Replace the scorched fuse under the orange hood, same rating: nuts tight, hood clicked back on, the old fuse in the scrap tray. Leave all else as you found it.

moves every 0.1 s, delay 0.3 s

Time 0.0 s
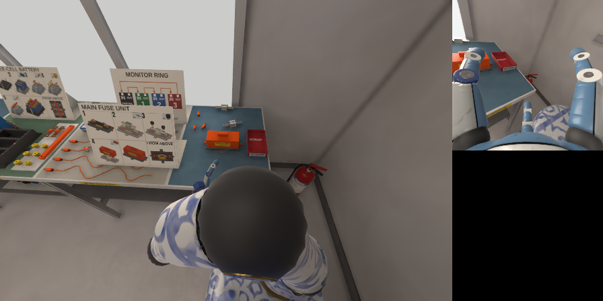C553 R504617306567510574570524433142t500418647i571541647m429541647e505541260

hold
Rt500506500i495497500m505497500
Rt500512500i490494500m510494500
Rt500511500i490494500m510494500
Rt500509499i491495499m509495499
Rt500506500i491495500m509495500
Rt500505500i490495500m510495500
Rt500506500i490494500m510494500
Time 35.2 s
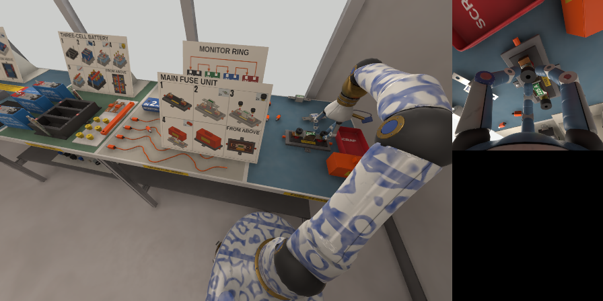C553 R602620367500600500404500471029t500478646i521512647m481512646e574548291

R500499500500556500500m499500500
R500499500500556499500
R500500500500555499500
R500500500501555500500
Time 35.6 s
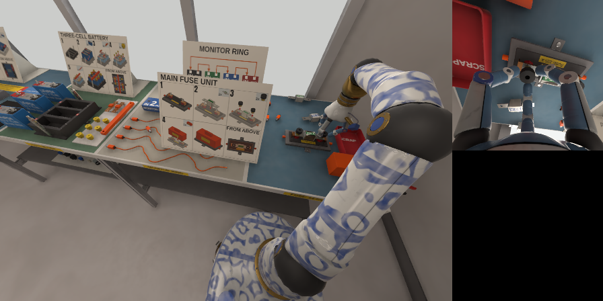C553 R602620367500600500415500553032t500476646i521512647m480512646e570547292

R500500500501555500500
R500500499500556500500
R500500500500556499500
R501499500500555499500
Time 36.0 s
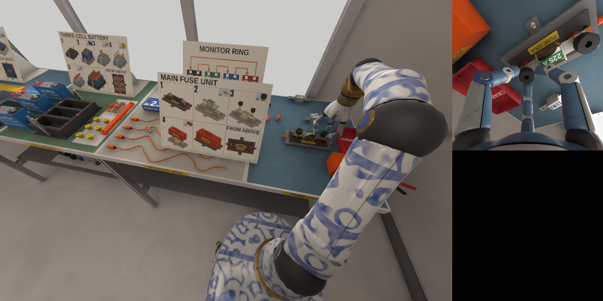C553 R602620367500600500483500598032t500476646i521512647m479512646e567547294

R500499500500556500500
R500500499501556500500
R500500500501555499500
R500499500500555499500
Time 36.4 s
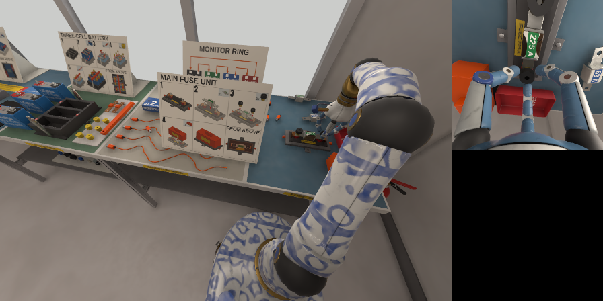C553 R602620367500600500562500578032t500476646i521512647m479512646e564547296

R500500500500555500500
R500500500501555499500
R500500500500555499500
R500500500500556500500e496501503
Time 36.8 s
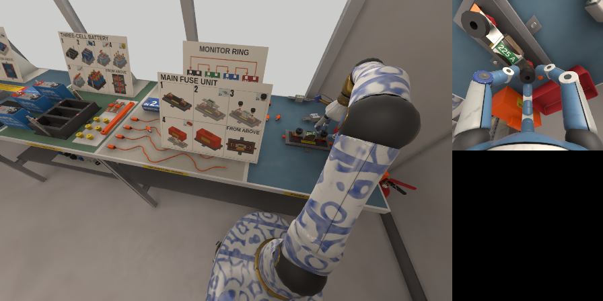C553 R602620367500600500600500505032t500476646i521512647m479512646e560547298

R500500500501556499500
R500499499501556499500
R499499500500556500500
R500500500500556500500
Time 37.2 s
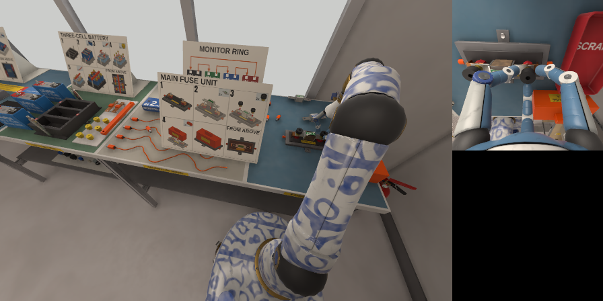C553 R602620367500600500570500429032t500476646i521512647m479512646e558548299

R500500500500555499500
R500500499500552499500
R500500500500533500500
hold
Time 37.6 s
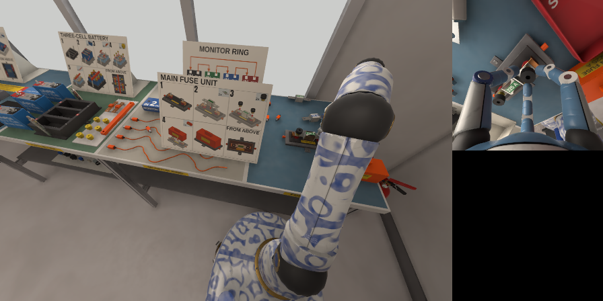C553 R602620367500600500493500400032t500476646i521512647m479512646e554549301

R501499500500501500500
hold
R500500500
hold
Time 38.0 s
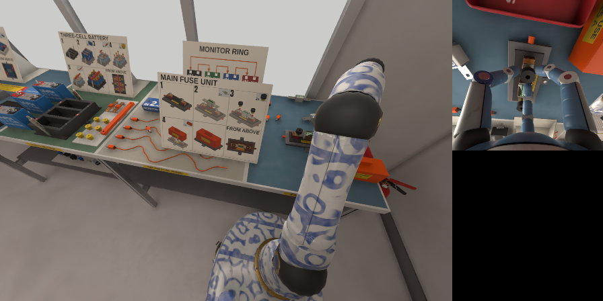C553 R602620367500600500446500416032t500476646i521512647m479512646e552549303

Rt500504500i495497499m504498500
hold
Ri495497500
Rt500504500i499500500m504498500
Rt500499500m504498500
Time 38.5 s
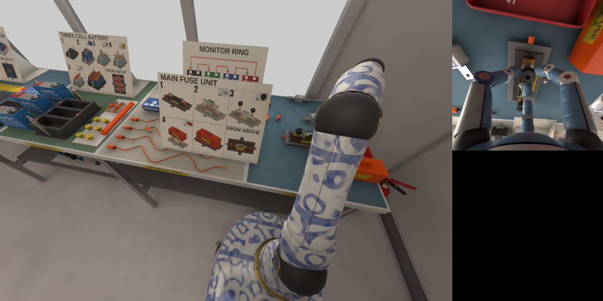C553 R602620367500600500446500416029t500478646i519511647m480511646e552549303

Rt500499500i497499499m500499500
Rt500504498i492495496m505497497
Rt500508497i488493495m509495495
R500500500500487500500t500505498i492496496m506497497
R500500500500464500500t500505498i491495496m507496497
R500499500500449500500t500506498i490494496m508496496
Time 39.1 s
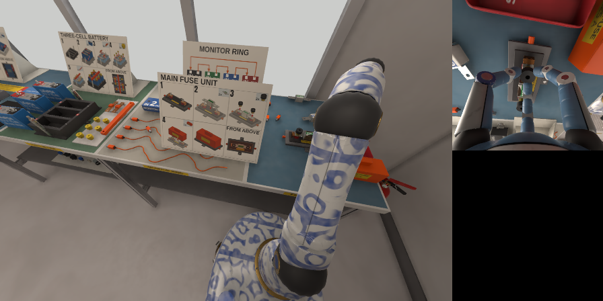C553 R602620367500600500446500416023t500480646i517509647m483510646e552549303

R500499500500444500500t500507498i489493495m510495496
R500500500499443501500t500508497i488492494m512495495
R500500500499443501500t500509496i487492493m513494494
R499500500500443501500i486491493m514494493
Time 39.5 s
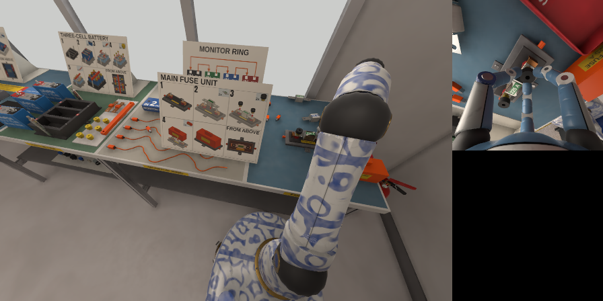C553 R602620367500600500500500400022t500480646i516510647m483509646e554549302

R499500500500443501500t500509496
R500500500500443500500
R500500500500443500500
R500500500499443501500
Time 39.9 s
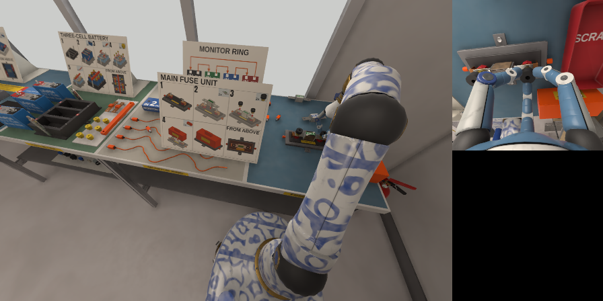C553 R602620367500600500576500435022t500481646i516509647m483509646e558548299

R500500500499443501500
R500500500500443501500
R500500500500443501500
R500500500499443500500
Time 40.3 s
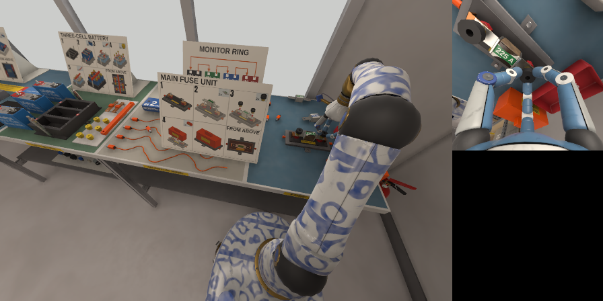C553 R602620367500600500599500515021t500481646i515509647m483509646e561547297

R500500500499443500500
R500500500499443501500
R500500500499443501500
R500500500500444501500
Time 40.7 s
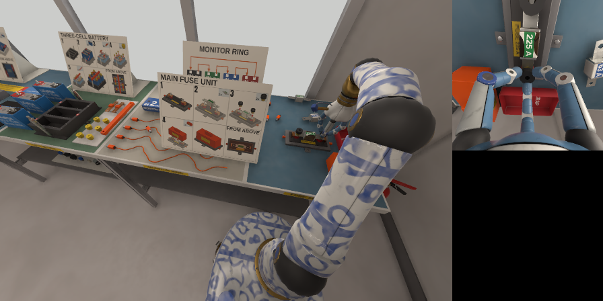C553 R602620367501600500553500585021t500481646i515509647m483509646e564547295

R500500501500444501500
R500500501500443500500
R500500501500443500500
R500500501500443500500i486494493m514496494
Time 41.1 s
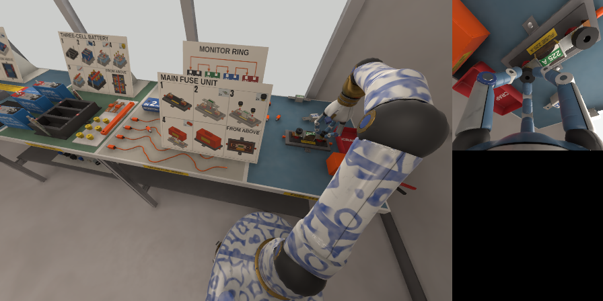C553 R602620366500600500470500595021t500480646i515509647m483509646e567547294

R500500501499443500500
R500500501499443500500
R500500501500444501500
R499500501500443501500
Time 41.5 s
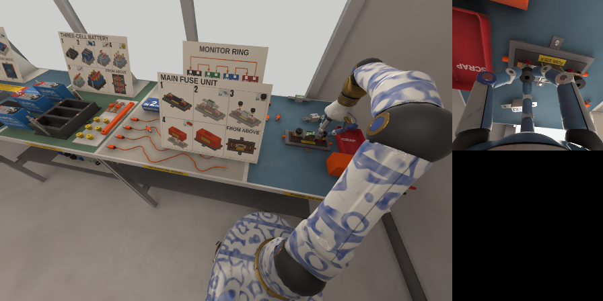C553 R602620366500600500408500539021t500480646i516508647m484509646e571547292

R499500501500442500500
R499500501500443500500
R499500501500443501500
R499500501500455501500i485492492m512494494
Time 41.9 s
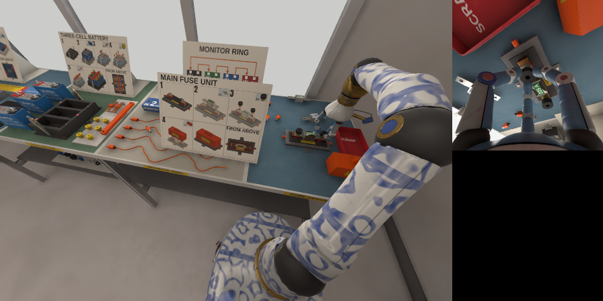C553 R602620366500600500410500456022t500481646i516509647m484509646e574548291

R499500501500479500500
R499500501500495500500
hold
hold
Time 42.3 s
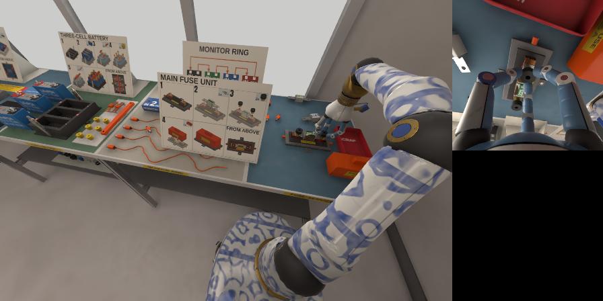C553 R602620366500600500461500408022t500481646i516509647m484510646e578549289

Rt500504498i492496496m506497497
R499500501500502500500t500499500i499500500m501500500
R499500501500508500500i501500500m499500500
R499501501500516500500t500498500i501501500m499501500
R499501500500532500500t500498500i501501500m498501500
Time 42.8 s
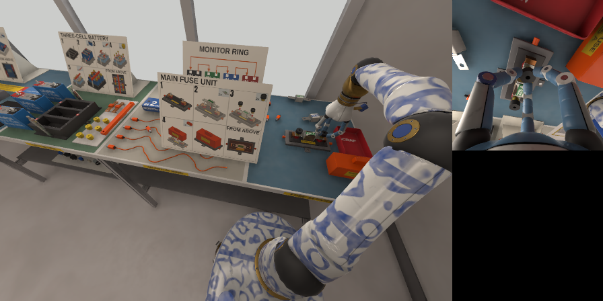C553 R602620366500600500462500407022t500481646i517510647m484510646e578549289

R500500500501548500500t500497500i501502500m497501500
R500500500501555499500t500499500i500502499
R500500499500556499500
R500499500500556500500t500499500i502501499
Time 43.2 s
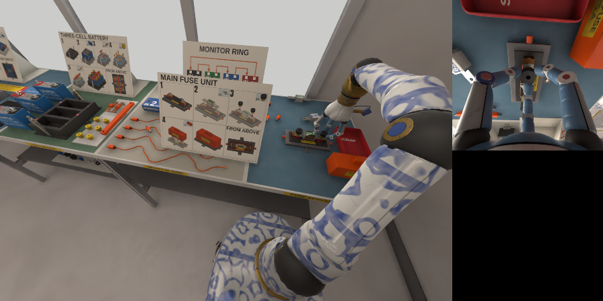C553 R602620367500600500432500427027t500478646i520511647m482511646e577549290

R500499500500556500500m499501500
R500500500500555500500i501500500
R500500500500556499500m499500500
R500500500500555499500m499500500
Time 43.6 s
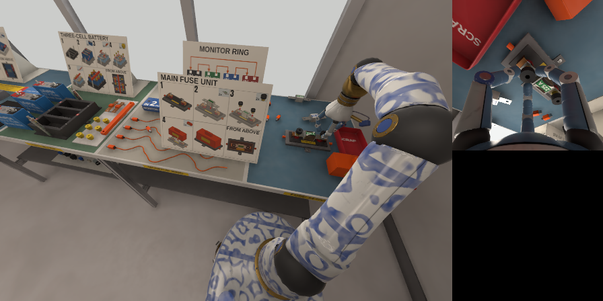C553 R602620367500600500400500503030t500477646i520512646m480512646e573548291

R500499500501555499500t500499500
R501499499501555500500
R500500499500556500500t500499501
R500500500500556500500e496501503
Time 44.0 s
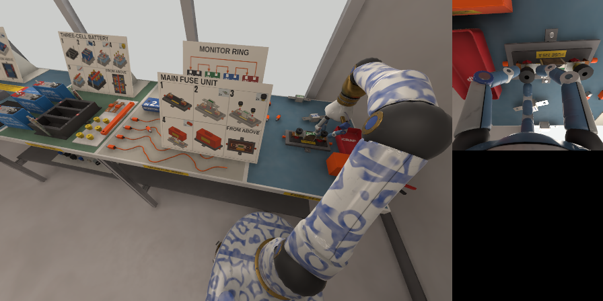C553 R602620367500600500436500576032t500476646i521512646m479512646e569547293

R500500500500555499500
R501499500500556499500
R500500501501556500500
R500500500501556500500
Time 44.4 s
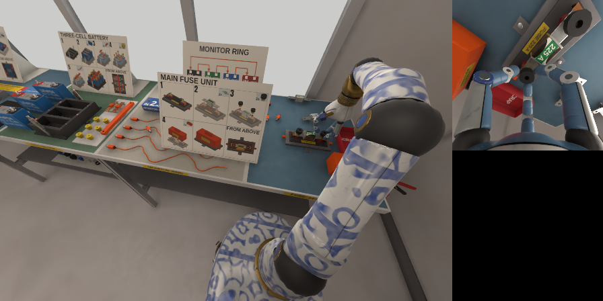C553 R602620366500600500515500599033t500475647i521512646m479512646e566547294

R500499499501556499500
R500499500500555499500
R500500500500556500500
R500500500501556500500
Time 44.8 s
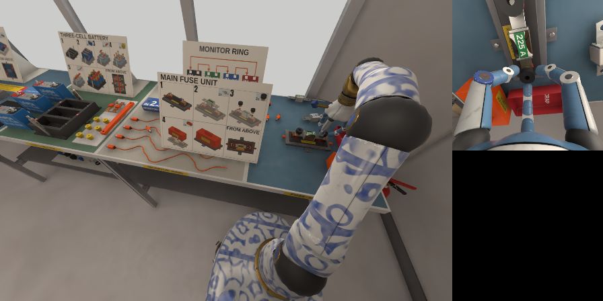C553 R602620367500600500584500555033t500475647i521512646m479512646e563547296

R500500499501555499500
R500500499500555499500
R500500500500555499500
R500499500500556499500
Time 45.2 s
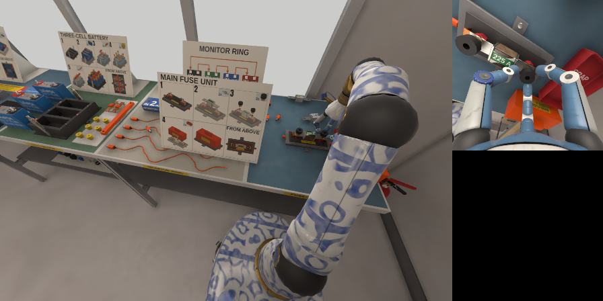C553 R602620367500600500596500474033t500475647i521512646m479512646e560547298

R500499500500556500500
R500500500501556500500
R500500500501555499500
R500500500500555499500
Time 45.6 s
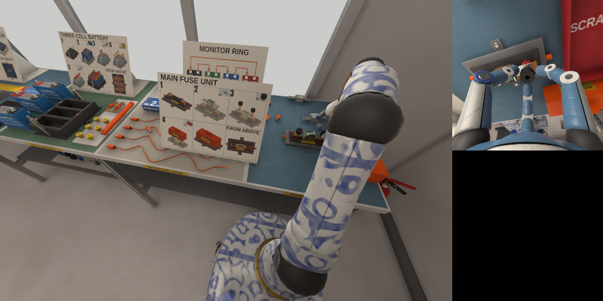C553 R602619367500600500544500410033t500475647i521512646m479512646e557548300

R500500500500552500500
R500500500500532500500
R500499500500511500500
hold
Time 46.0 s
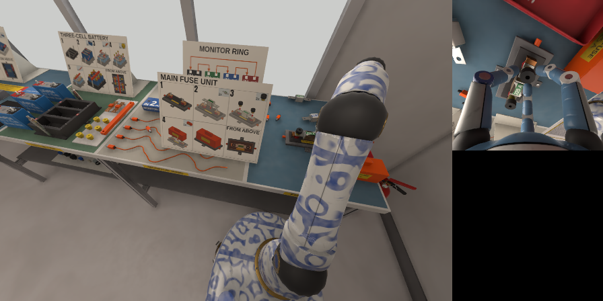C553 R602620367500600500463500407033t500475647i521512646m479512646e553549302

R500500500
hold
hold
hold
R500500499
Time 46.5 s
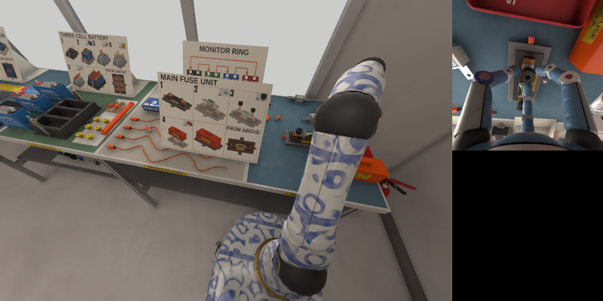C553 R602620367500600500446500416033t500475647i521512646m479512646e552549303

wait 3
Rt500506500i496498500m504498500
hold
Rt500506500i496498500m504498500
Rt500506500i496497500m504497500
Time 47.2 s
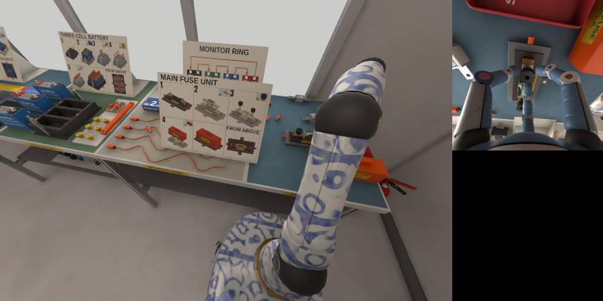C553 R602620366500600500446500416033t500475647i521512646m479512646e552549303

Rt500501499i496497500m500499500
Rt500505498i495497498m505497498
Rt500509496i490495495m510494495
Rt500511495i489494494m512493494
R500499500500487500500t500509496i491495495m510495495
R500499500500464500500
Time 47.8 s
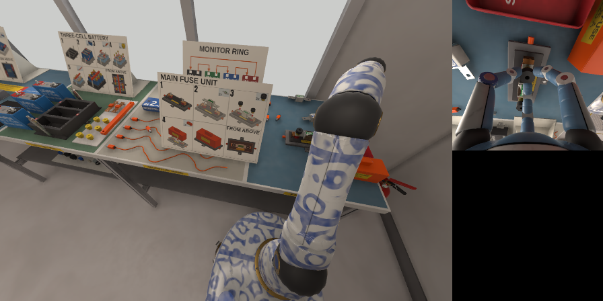C553 R602620366500600500446500416023t500481647i517510647m483510647e552549303

R500499500500449500500t500509496i491494495m510494495
R500499500499444500500t500510495i489493494m511493494
R500499499499443500500t500511495i488492493m513492493
R500499499500443501500
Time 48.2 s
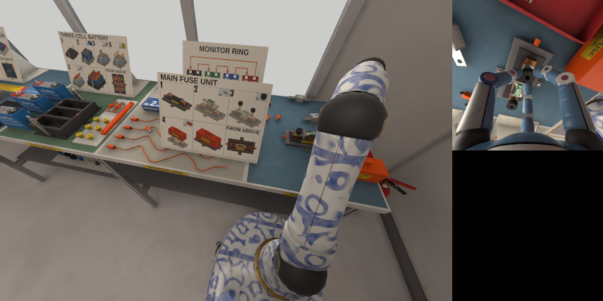C553 R602620366500600500479500402022t500482647i516510646m483510646e553549302

R500499499500443501500m514493493
R500499499499444501500
R500499499499444501500
R500499499500444501500
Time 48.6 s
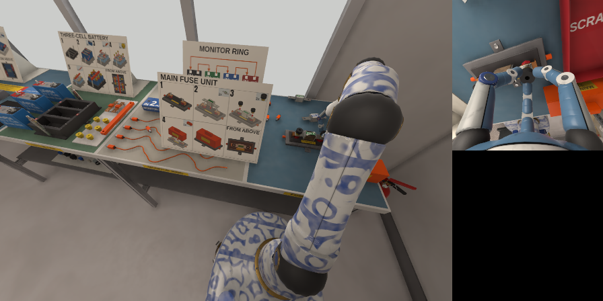C553 R602620367500600500561500421021t500482647i516509646m483509646e557548300

R500499499500443500500
R501499499500443500500
R501499499499443501500
R501499500499443501500
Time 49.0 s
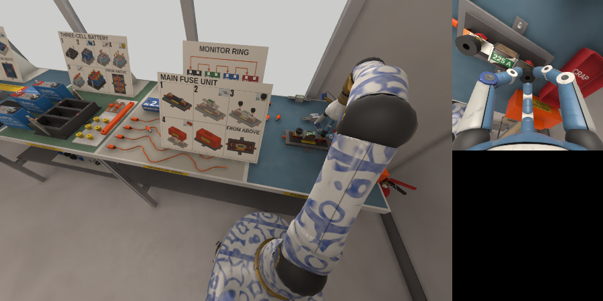C553 R602620366500600500600500494021t500482647i516509646m484510646e560547298

R501499500500443501500
R501499500500444500500
R501499500500444500500
R501499500499443501500
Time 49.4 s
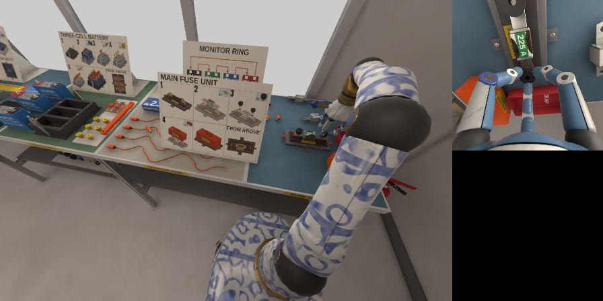C553 R602619366500600500570500572021t500482647i516509646m484510646e563547296

R501499500499443500500
R501499500500443500500
R501499500500443501500
R501499501500444501500
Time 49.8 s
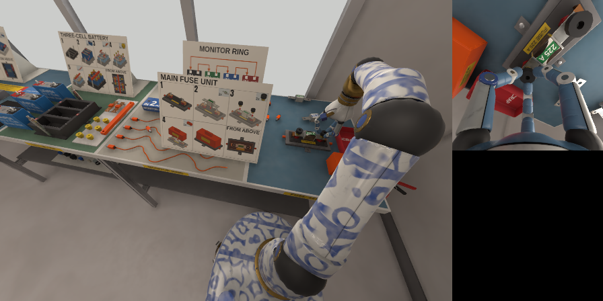C553 R602619366500600500491500600021t500482647i517509646m484510646e566547294

R500499501500444500500i487493493m512492493
R500499501500443500500
R500499501499443500500
R500499501500444500500
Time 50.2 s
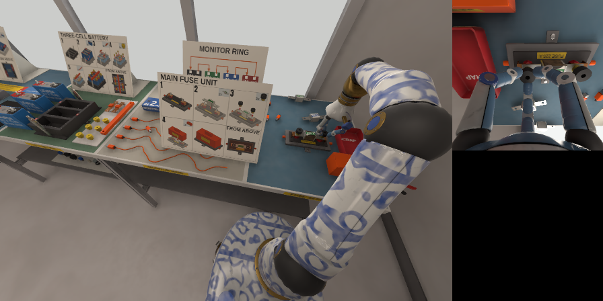C553 R602619366500600500419500558021t500482647i517509646m484510646e570547293

R500499501500443501500
R500499501500443501500
R500499501500443500500e512503496
R499499500500444500500
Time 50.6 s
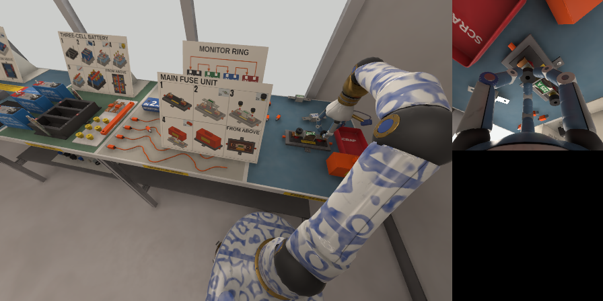C553 R602619366500600500403500476021t500482647i517510646m484510646e573547291

R500499500500456500500
R500500500500479500500
hold
R500500500
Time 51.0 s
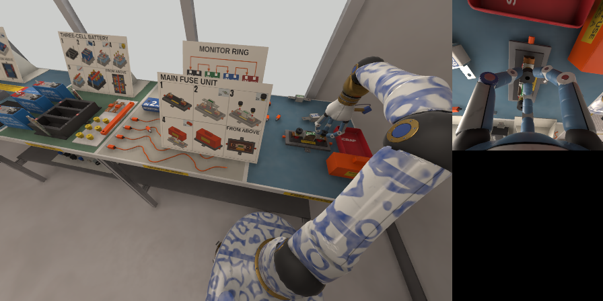C553 R602619366500600500453500412021t500482647i516509646m484510646e577549289

hold
R500494500500509500500
R499483499500523500500
R496480495500536500500
R492487489500545500500
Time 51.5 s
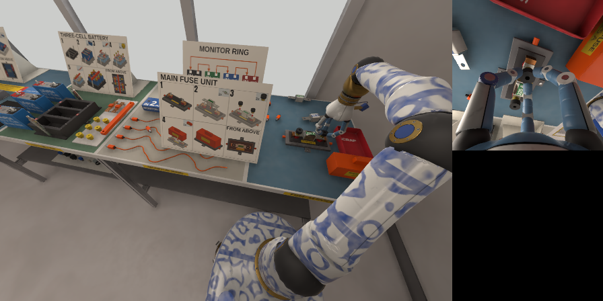C553 R602619366500600500462500407021t500482647i516509646m483510646e578549289

R488494484500550500500
R486498481500551500500i488494494m513491493
R486500480500550500500
R487500480500550500500
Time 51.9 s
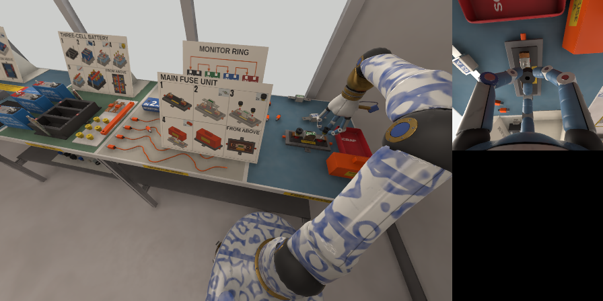C553 R601613364500600500423500437021t500482647i516509646m483510646e574546287

R486500480500550500500
R486500480500550500500
R486502480500551500500
R487504482500550500500
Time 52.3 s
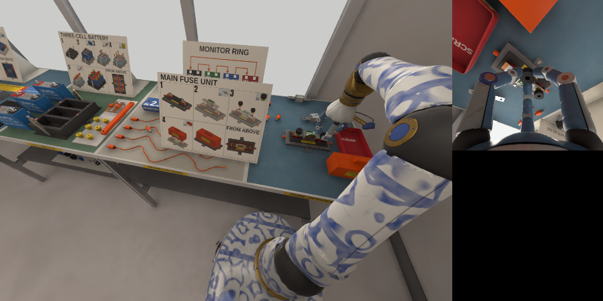C553 R595612356500600500400500508021t500482647i516510646m483510646e565540280

R489508484500550500500
R491514488500550501500
R494522492500550501500
R497529496499549500500
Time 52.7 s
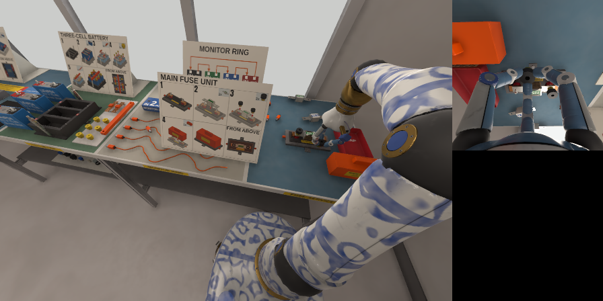C553 R589614347501600501434500575021t500482647i516510646m483510646e557536273

R500529498500542500500
R500524499500532500500
R500514500500520500500
R500505500500509500500
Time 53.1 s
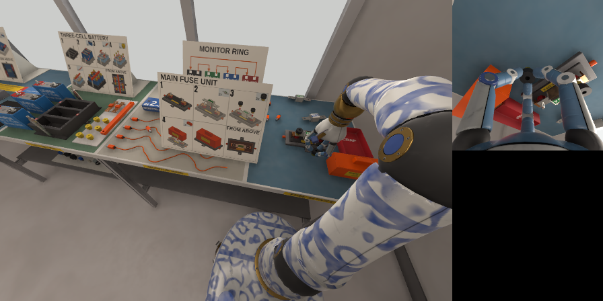C553 R586623343500600500503500600021t500482647i516510646m483510646e555535273

hold
hold
hold
R500501500t500506498i494496498m507496497
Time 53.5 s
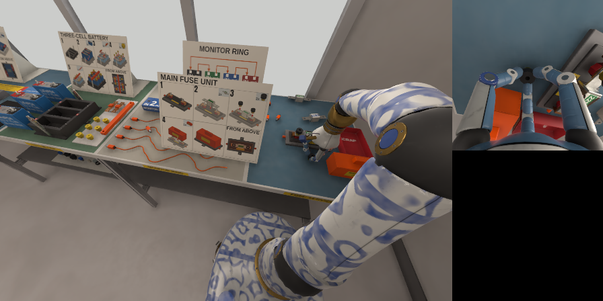C553 R586630343500600500536500593021t500482647i516510646m483510646e556536275

Rt500501500i499500500m501500500
Rt500499500i501500500m499500500
Rt500498500i501501500m499501500
Rt500498500i502501500m498501500
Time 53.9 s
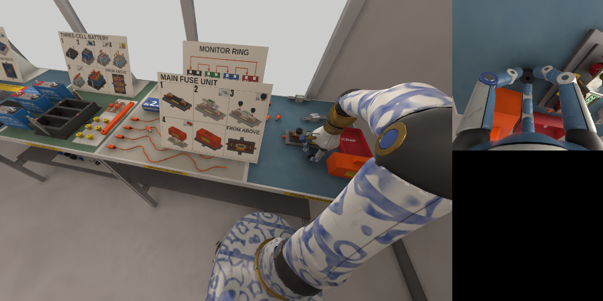C553 R586630343500600500536500593022t500482647i516510646m483510646e556536275

Rt500497500i502501500m498501500
Rt500493500i506503500m494503500
R500498500500501500500i505502500m496502500
R500492500500505500500
R500483500500511499500
